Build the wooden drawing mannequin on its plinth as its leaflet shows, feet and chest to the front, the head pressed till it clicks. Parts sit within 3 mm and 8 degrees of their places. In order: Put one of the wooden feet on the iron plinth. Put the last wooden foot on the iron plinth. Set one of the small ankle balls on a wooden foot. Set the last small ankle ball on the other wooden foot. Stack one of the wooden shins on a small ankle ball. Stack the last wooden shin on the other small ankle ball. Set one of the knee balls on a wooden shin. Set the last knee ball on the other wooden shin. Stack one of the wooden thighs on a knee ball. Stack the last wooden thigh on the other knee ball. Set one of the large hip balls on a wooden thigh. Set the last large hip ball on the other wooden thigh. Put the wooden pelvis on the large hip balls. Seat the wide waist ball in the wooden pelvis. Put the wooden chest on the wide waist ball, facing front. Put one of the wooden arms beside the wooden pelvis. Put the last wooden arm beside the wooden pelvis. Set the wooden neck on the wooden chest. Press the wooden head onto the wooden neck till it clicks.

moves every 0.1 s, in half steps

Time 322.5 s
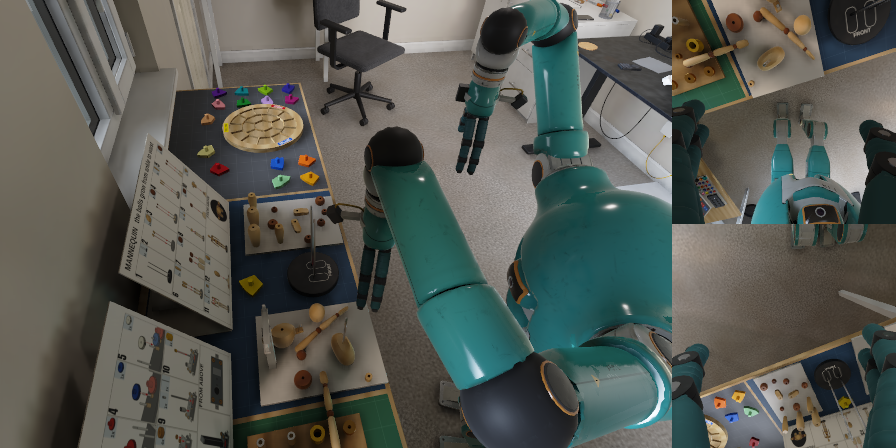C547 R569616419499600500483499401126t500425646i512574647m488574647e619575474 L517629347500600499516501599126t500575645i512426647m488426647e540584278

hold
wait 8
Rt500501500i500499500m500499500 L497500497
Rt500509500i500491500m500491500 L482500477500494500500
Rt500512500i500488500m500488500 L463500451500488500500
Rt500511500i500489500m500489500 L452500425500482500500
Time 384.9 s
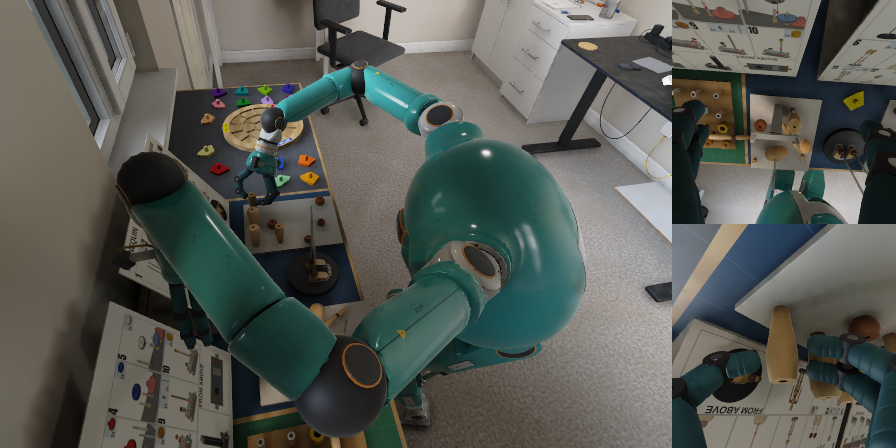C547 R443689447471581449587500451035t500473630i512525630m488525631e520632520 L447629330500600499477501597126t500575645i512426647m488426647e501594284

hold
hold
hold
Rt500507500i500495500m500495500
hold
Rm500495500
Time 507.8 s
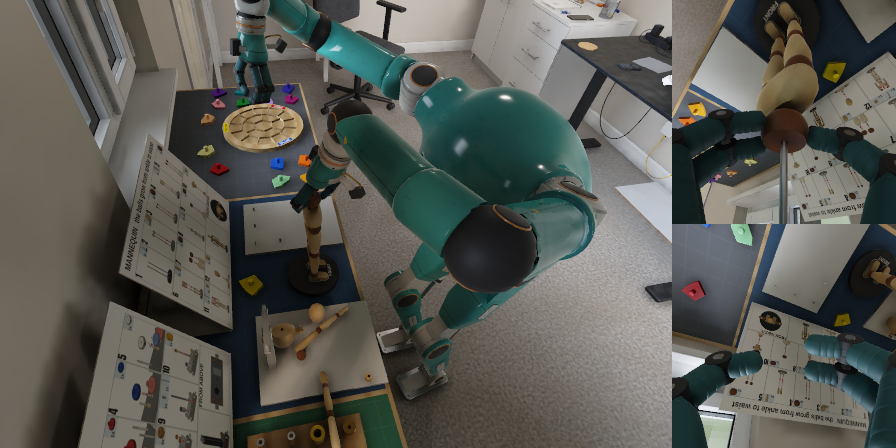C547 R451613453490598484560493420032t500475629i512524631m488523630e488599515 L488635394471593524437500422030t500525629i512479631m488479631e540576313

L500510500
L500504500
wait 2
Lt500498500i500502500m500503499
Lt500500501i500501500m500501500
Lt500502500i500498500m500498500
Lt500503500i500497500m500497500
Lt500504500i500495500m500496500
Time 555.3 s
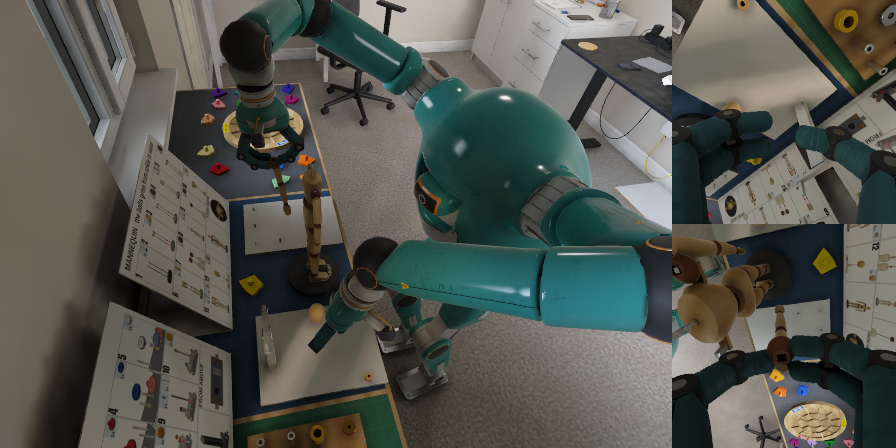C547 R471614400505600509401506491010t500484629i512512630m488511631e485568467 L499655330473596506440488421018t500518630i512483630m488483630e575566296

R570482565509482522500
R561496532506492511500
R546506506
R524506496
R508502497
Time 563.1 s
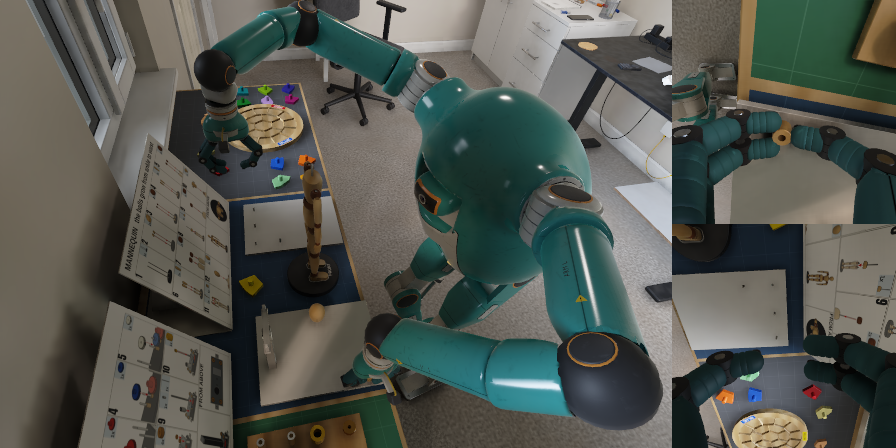C547 R443638421499600502402499482030t500476630i512522631m488523631e480583485 L520699326496599510406500465006t500513630i512490631m488490631e568593286

Lt500499498i500501499m500500499
Lt500498498m500501499
hold
Lt500497499i500502499m500503499
hold
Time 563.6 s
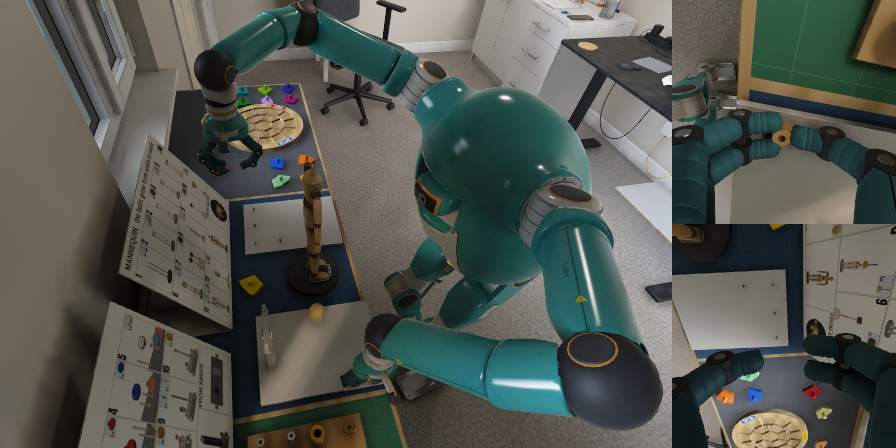C547 R443638421499600502402499482030t500476630i512522631m488523631e480583485 L520699326496599510406500465005t500513629i512491630m488490630e568593286

hold
L500488500
L501472502
L496446508e516472503
Re503492497 L492418515e522464503
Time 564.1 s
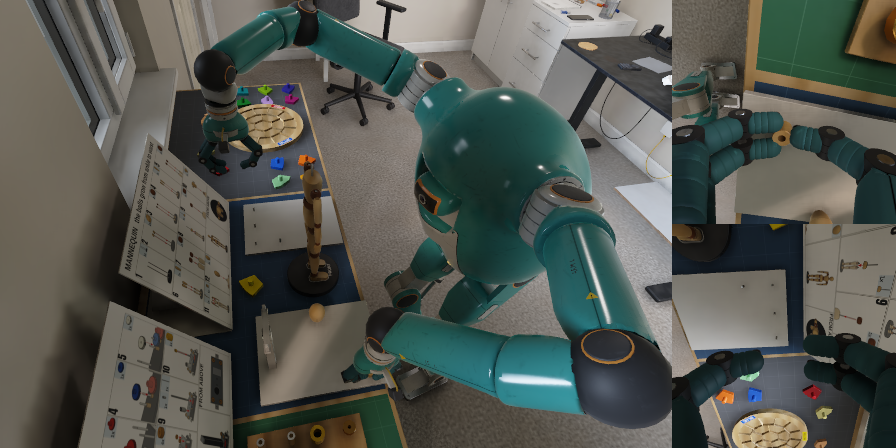C547 R443638421499600502402499482030t500476630i512522631m488523631e480583485 L520692327496599510406500465005t500513629i512491630m488491631e571590286

L486396528499502498500e518456509
L480382542499504498500e502452518
L475380557499506496500e485448526
L471384564499506496500e473450532
L468388569499506496500e464452537
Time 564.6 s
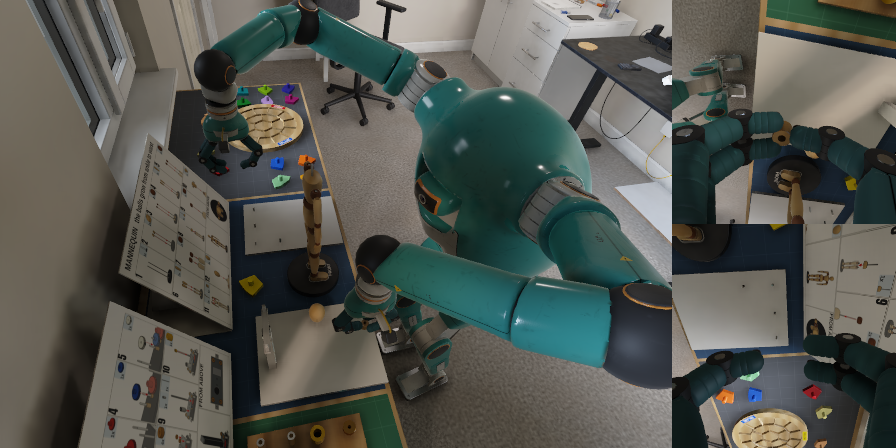C547 R443638421499600502402499482030t500476630i512522631m488523631e480582484 L514661340498600509405501469005t500513629i512491630m488491631e571576292

L466390575501508496500e458450545
L465394579501508496500e454448553
L462396582499506498500e452450560
L461400585499506498500e450454567
L461404587499506496500e450458573
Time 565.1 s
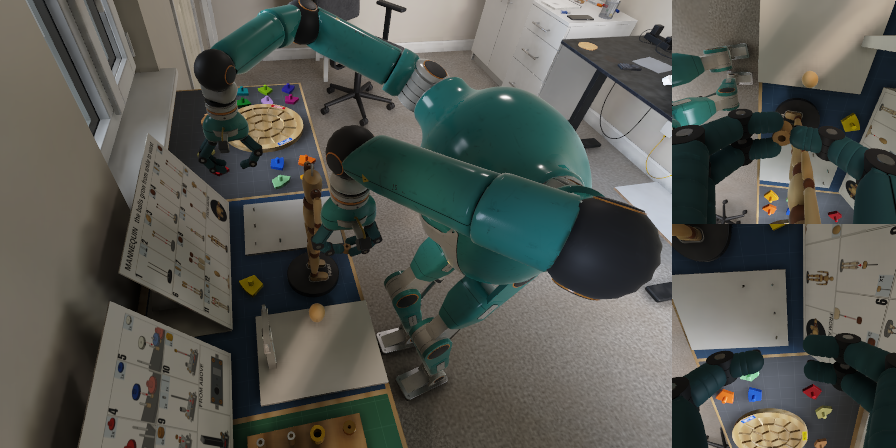C547 R443638421499600502402499482030t500476630i512522631m488523631e480582484 L504631362502600508403504475005t500513629i512491630m488491631e558563307

L459406592499506498500e444474573
L459410592499506498500e440486574
L461424587499504498500e440496574
L462438582500504500500
L469462567
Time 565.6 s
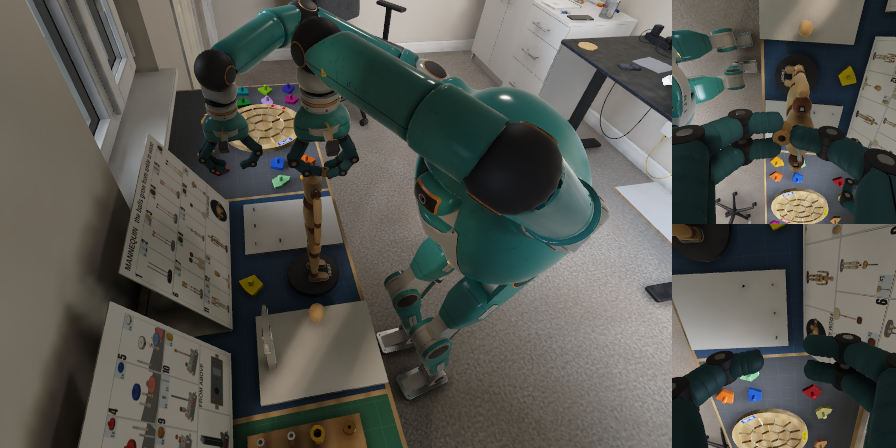C547 R443638421499600502402499482030t500476630i512522631m488523631e480582484 L494608387504600507402505480005t500513629i512491630m488491631e542558329

L477478552
L486490528500500500500
hold
hold
hold
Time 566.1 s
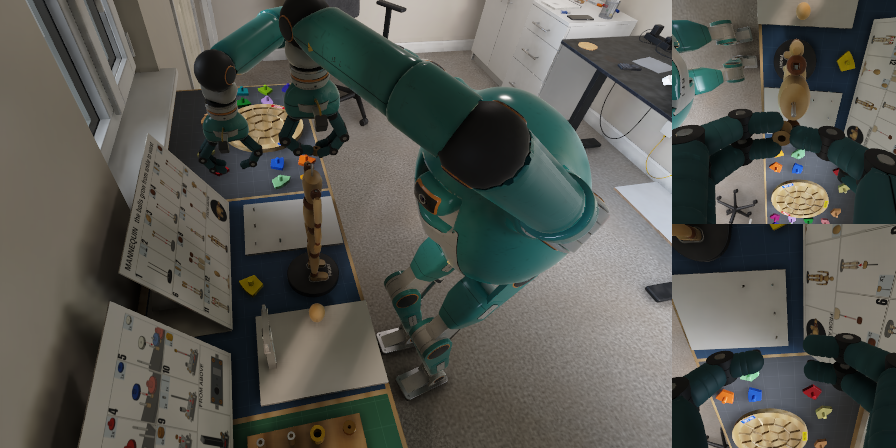C547 R443638421499600502402499482030t500476630i512522631m488523631e480582484 L490605394504600507402506481005t500513629i512491630m488491631e539558336

L493508498502500499500
L489514497
L491518497
L493518498
L497514499
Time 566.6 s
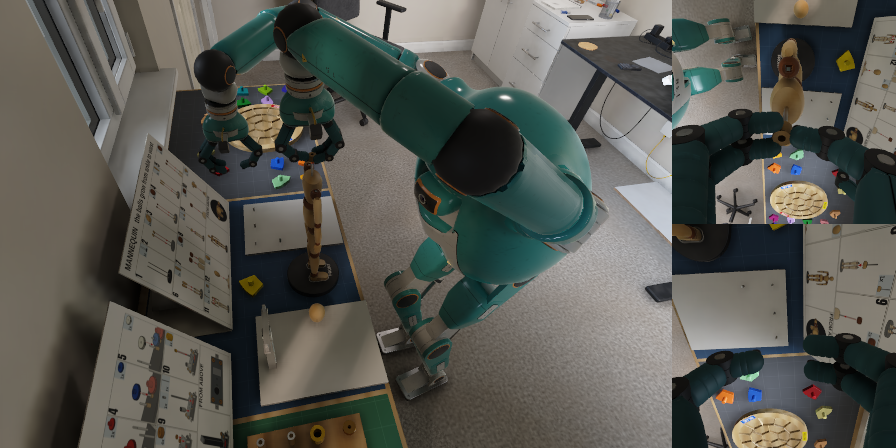C547 R443638421499600502402499482030t500476630i512522631m488523631e480582484 L488608393505600508402506481005t500513629i512491630m488491631e537560335

L500512500
L500512500e502498499
L500512500
hold
Lm500503497
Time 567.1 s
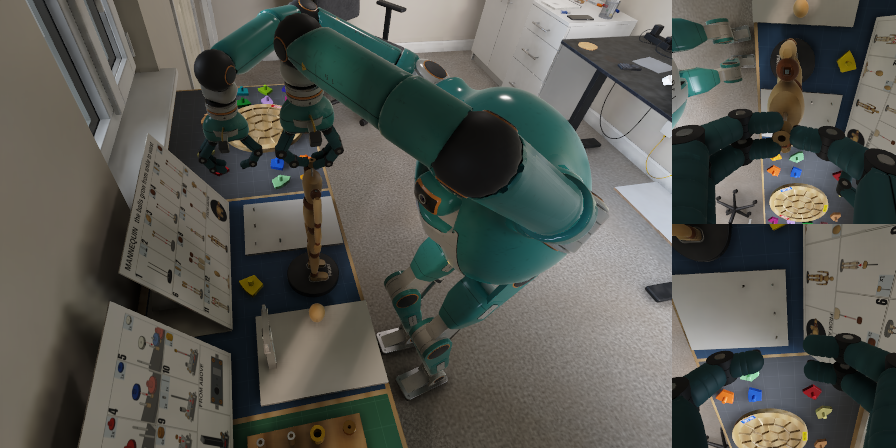C547 R443638421499600502402499482030t500476630i512522631m488523631e480582484 L488611393505600508402506481005t500513629i512491630m488491631e537560335

hold
hold
L500516500
L500532500
L500528500
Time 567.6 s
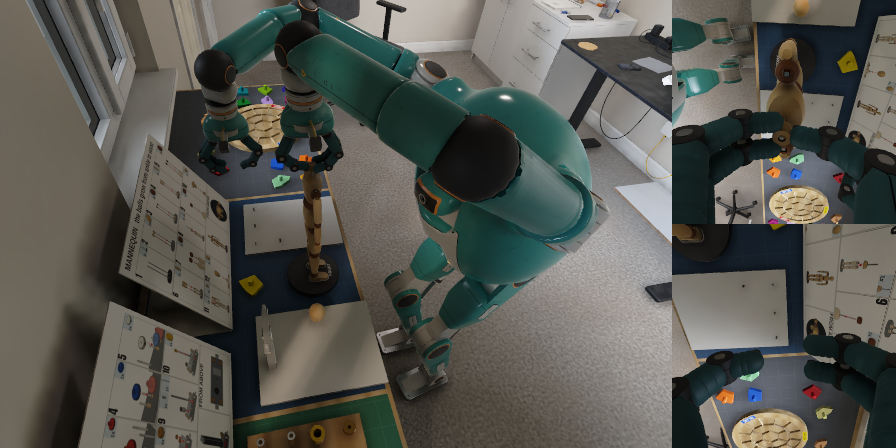C547 R443638421499600502402499482030t500476630i512522631m488523631e480582484 L488615393505600508402506481005t500513629i512491630m488491630e536562334

L499512498
L500506500
L500506500
L500506500
L500502500
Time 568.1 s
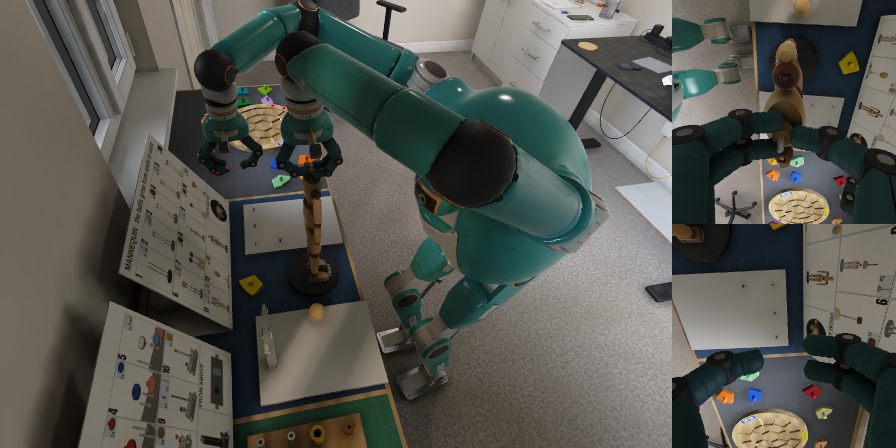C547 R443638421499600502402499482030t500476630i512522631m488523631e480582484 L488617393505600508402506481005t500513629i512491630m488491630e536563333

hold
hold
hold
Lt500498499m500502499
Lt500499500i500501500m500501500
Lt500501500i500499500m500499500
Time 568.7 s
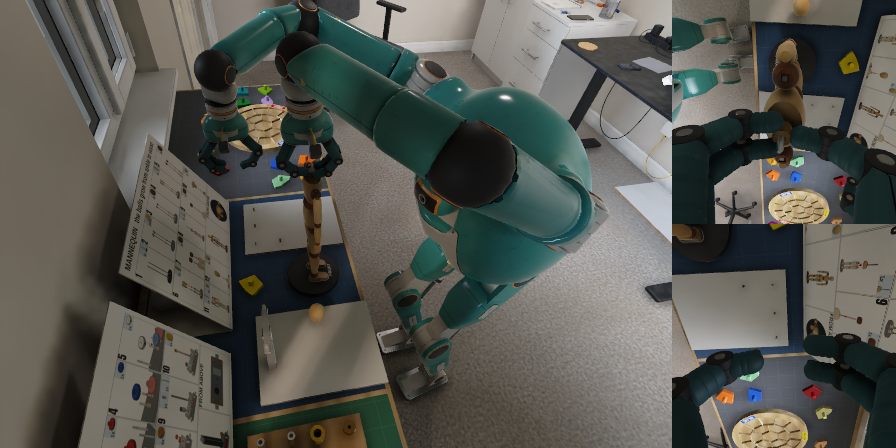C547 R443638421499600502402499482030t500476630i512522631m488523631e480582484 L488617393505600508402506481005t500513630i512491631m488490630e536563333

Lt500502500i500498500m500498500
Lt500504500i500496500m500496500
Lt500505500i500495500m500495500
Lt500503500i500494500
Lm500497500
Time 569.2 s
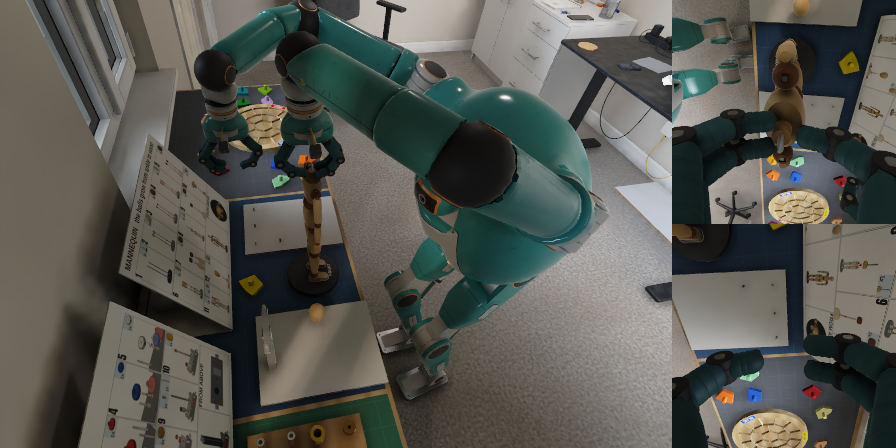C547 R443638421499600502402499482030t500476630i512522631m488523631e480582484 L488617393505600508402506481016t500518630i512485631m488485630e536563333

hold
hold
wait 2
L505474477t500508500i500492500m500492500e516488486
L510454448t500514501i500486500m500485500e530484469
L515476417t500513501i500487500e537496441
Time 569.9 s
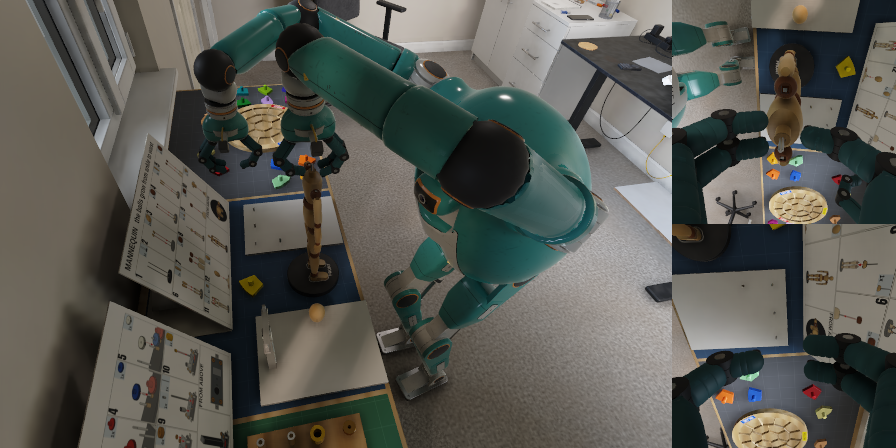C547 R443638421499600502402499482030t500476630i512522631m488523631e480582484 L489612388504600508402506481029t500524630i512478631m488478630e539561330

L517520398501500502500e541516419
L512570408e532532420
L507614432501502502500e515546436
L505634456499502504500t500500499e505550450
L505642469e496554461
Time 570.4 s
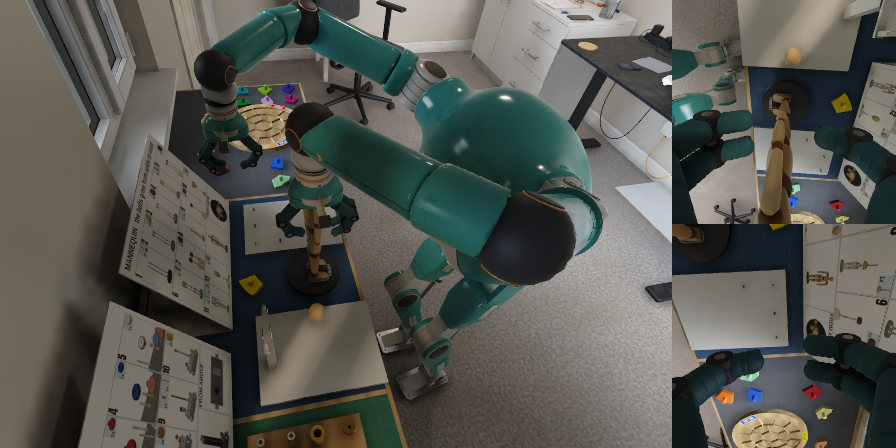C547 R443638421499600502402499482030t500476630i512522631m488523631e480582484 L492634366502600508402504481046t500532630i512469631m488469630e546570311

L503640478501500504500e491552472
L503642482501502504500e483556480
L503636489499502504500e477558489
L502628493e472558497
L501606496e477546501
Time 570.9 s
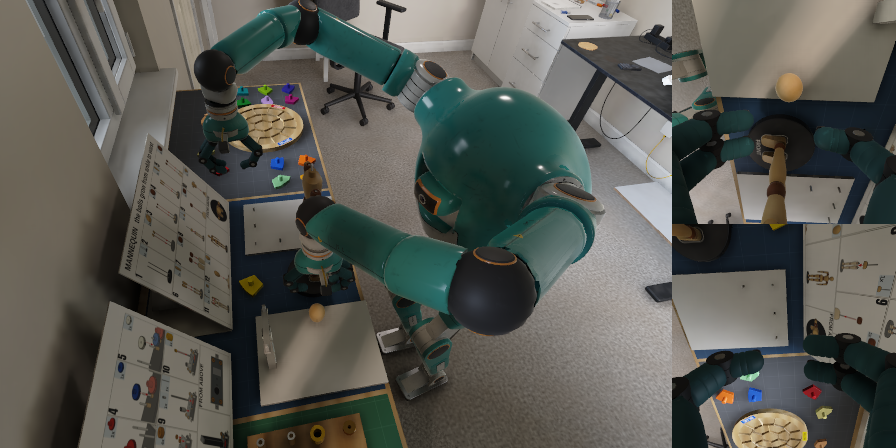C547 R443638421499600502402499482030t500476630i512522631m488523631e480582484 L493672362500600508402501482046t500532630i512469631m488469630e540586307

L501580497501500502500
L500542500
hold
L500500500
hold
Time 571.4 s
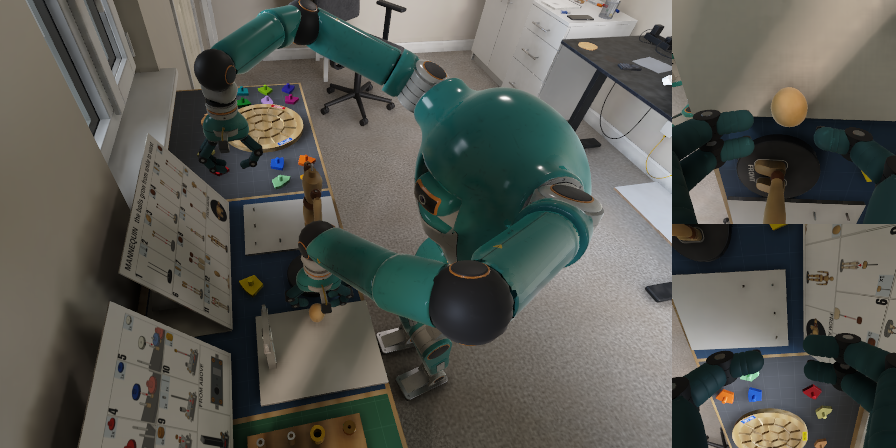C547 R443638421499600502402499482030t500476630i512522631m488523631e480582484 L493683362499600509402500482046t500532630i512469631m488469630e538591307

L500502500
L497510497
L494522494
L496532495
L499536498
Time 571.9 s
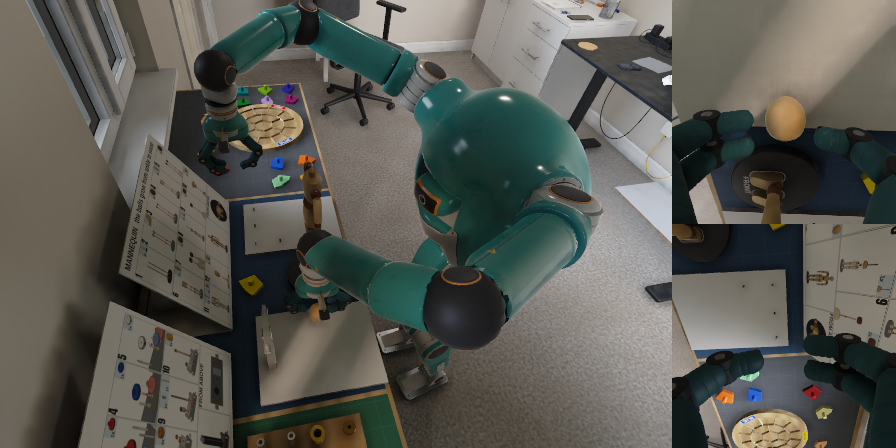C547 R443638421499600502402499482030t500476630i512522631m488523631e480582484 L492689361499600509402500483046t500532630i512469631m488469630e537594307

L500526500
L500514500
L500508500
L500508500
hold
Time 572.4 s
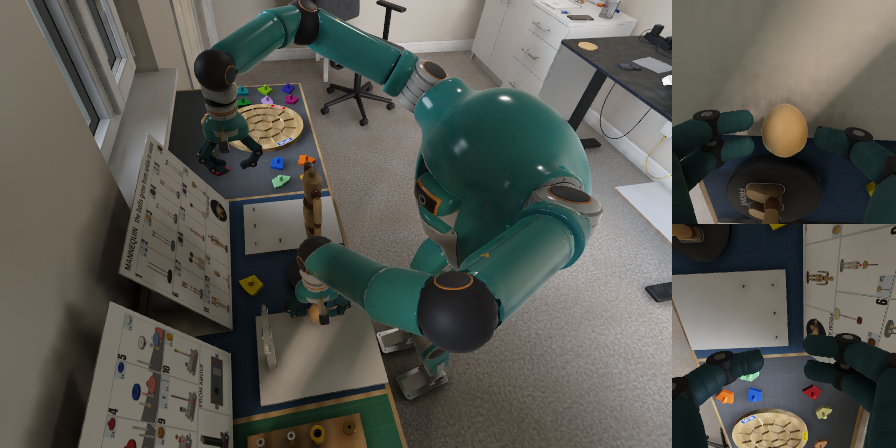C547 R443638421499600502402499482030t500476630i512522631m488523631e480582484 L492692361499600509402500482046t500532630i512469631m488469630e536597307

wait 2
Lt500493500i500505500m500505500
hold
Li500505500m500505500
Lt500497500i500505500m500505500
Li500505500m500505500
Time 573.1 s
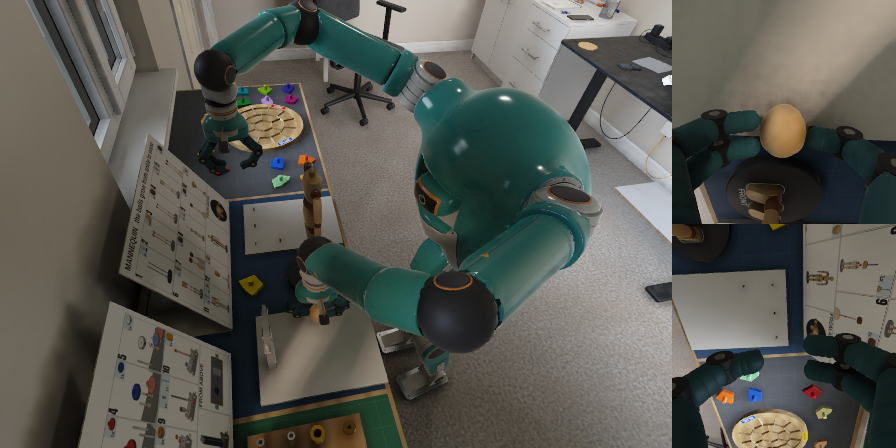C547 R443638421499600502402499482030t500476630i512522631m488523631e480582484 L492692361499600509402500482034t500525630i512475631m488475630e536597307

Lt500498500i500505500m500505500
Lt500501500i500505500m500505500
Li500501499m500500501
Lt500494496i500505497m500504498
Lt500486492i500509495m500509495
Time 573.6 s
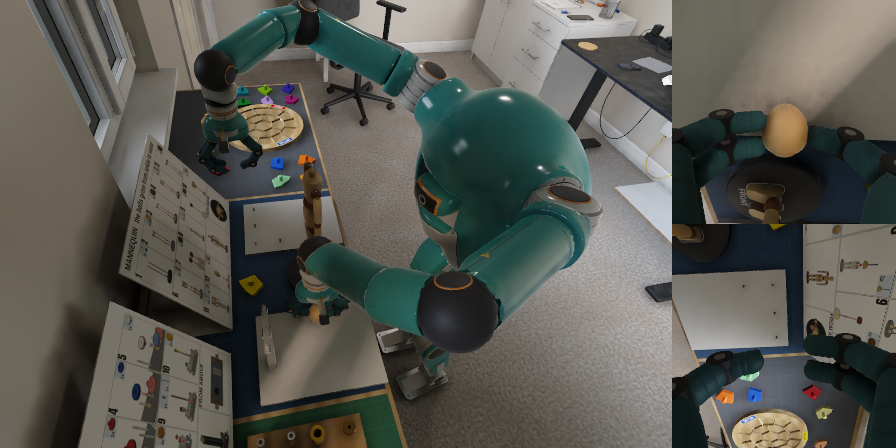C547 R443638421499600502402499482030t500476630i512522631m488523631e480582484 L492692361499600509402500482030t500525630i512479630m488479631e536597307

Lt500482490i500513494m500513493
hold
Lt500482491i500516493m500515493
hold
hold
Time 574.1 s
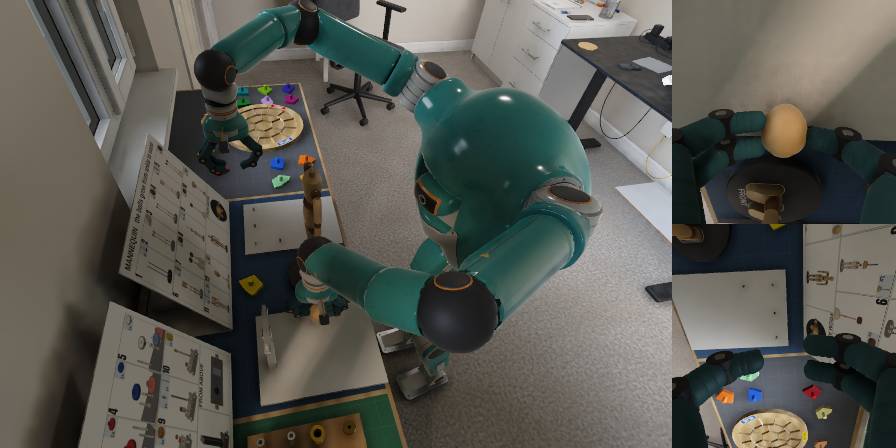C547 R443638421499600502402499482030t500476630i512522631m488523631e480582484 L492692361499600509402500482028t500524629i512479631m488479631e536597307

Lt500482490m500516492
hold
L500496500
L500490500
L500480500
L500470500e506478500
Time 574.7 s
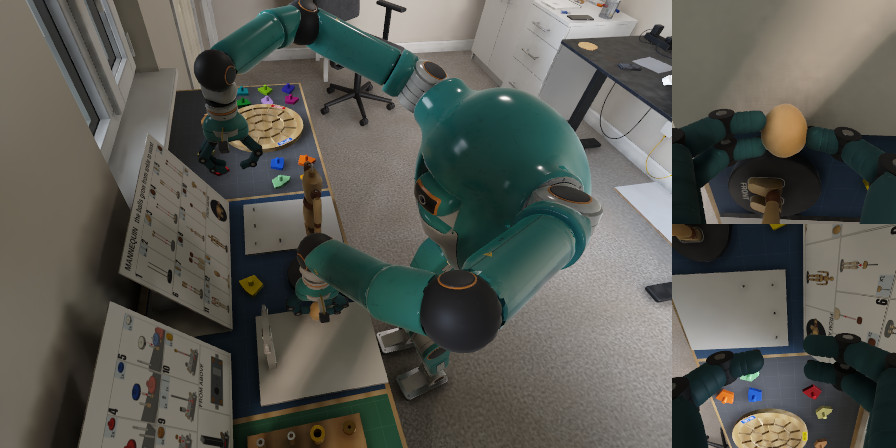C547 R443638421499600502402499482030t500476630i512522631m488523631e480582484 L492689361499600509402500482028t500524629i512479631m488479631e536596307

L500450500e512468498
L500424500e518460496
L499398503e522448497
L499380504499500498500e527442499
L498364507499498496500e528438503
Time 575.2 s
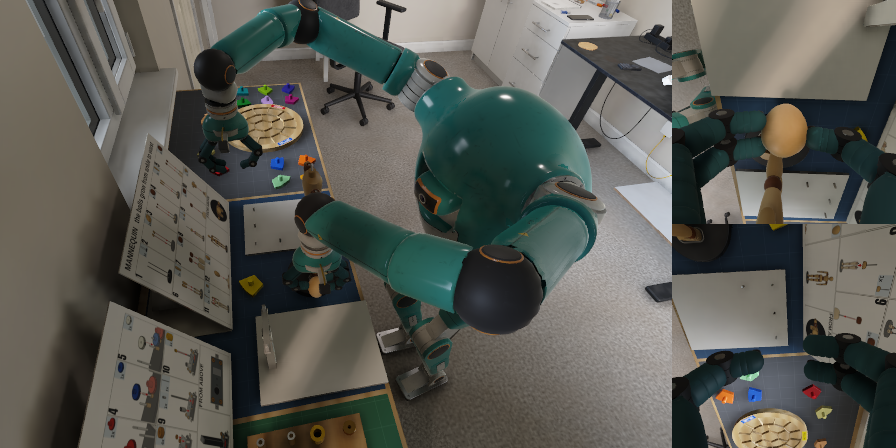C547 R443638421499600502402499482030t500476630i512522631m488523631e480581484 L492663361499600508402500482028t500524629i512479631m488479631e542583306

L499364509e520444515
L496360514499500496500e517444520
L497362518498500494500e511448526
L496362525e506448536
L494366534501500496500e500450544
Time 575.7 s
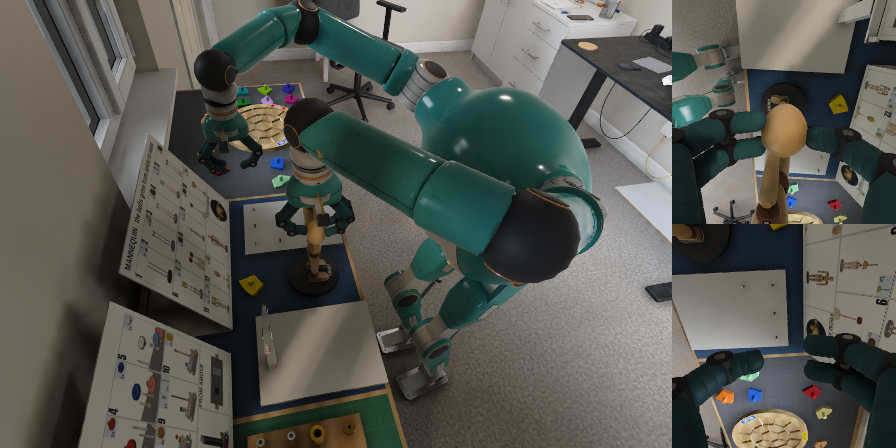C547 R443638421499600502402499482030t500476630i512522631m488523631e480582484 L491624366502600508402504481028t500524629i512479631m488479631e547568312

L494370546501500496500e492452558
L492376559499498496500e484452573
L491400575e476462582
L488428592499500498500e471470590
L490466590499500498500e472484581
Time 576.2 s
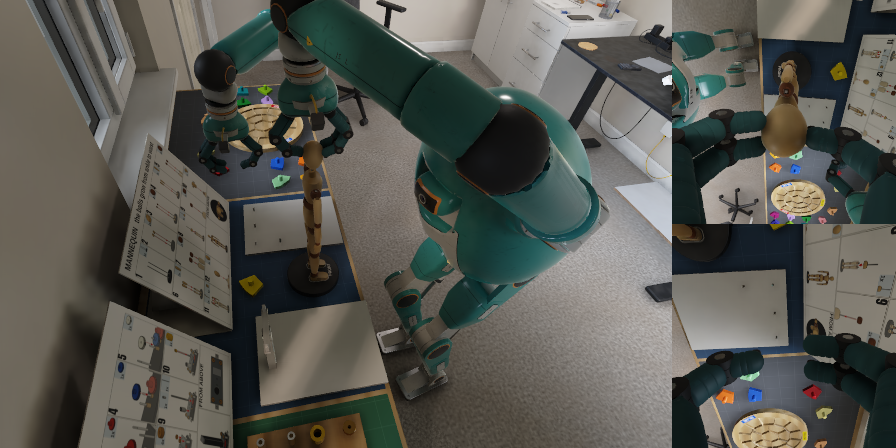C547 R443638421499600502402499482030t500476630i512522631m488523631e480582484 L489597387505600508402507481028t500524629i512479631m488479631e542557332

L491492575e478494562
L494506546
L497504518500500500500
hold
hold
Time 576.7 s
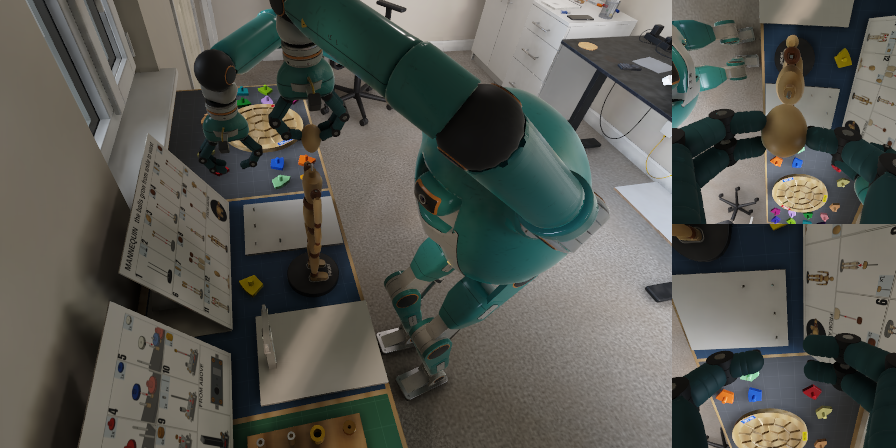C547 R443638421499600502402499482030t500476630i512522631m488523631e480582484 L488597395506600507402507481028t500524629i512479631m488479631e538556342

hold
L501508497
L503514495
L502516493
L500514494498500501500
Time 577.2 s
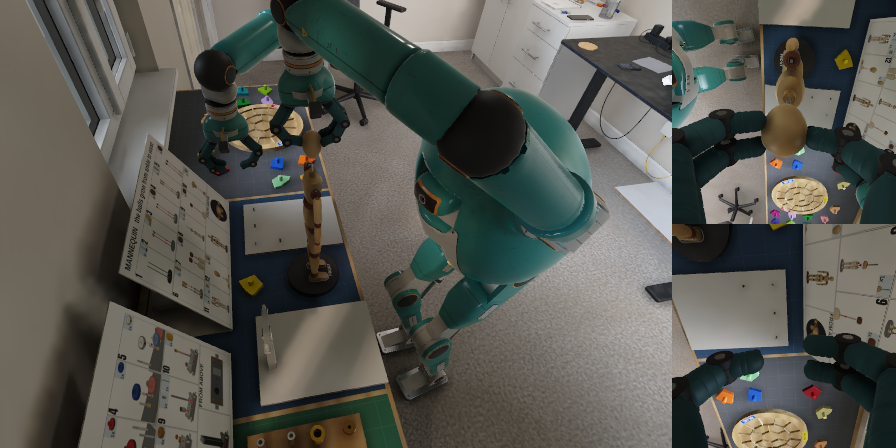C547 R443638421499600502402499482030t500476630i512522631m488523631e480582484 L489600394506600507402507481028t500524629i512479631m488479631e538557339

L501514496
L502516499
L500514500
L500512500
L500512500t500482491m500516491
